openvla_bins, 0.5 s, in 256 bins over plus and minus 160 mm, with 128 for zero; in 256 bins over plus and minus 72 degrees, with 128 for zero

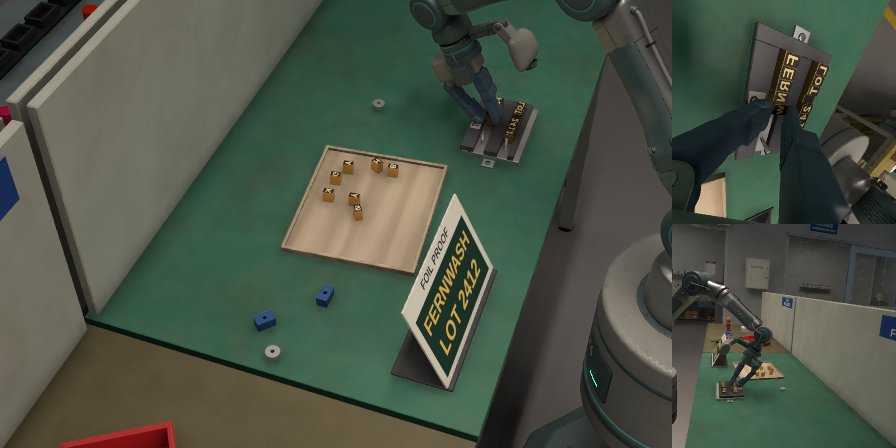R 294 -203 1876, 47 74 47, 80 -13 -58, 16. Base. Camera 1225, -3 -71 -70

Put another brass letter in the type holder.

128 130 131 128 128 128 89 128 128 128
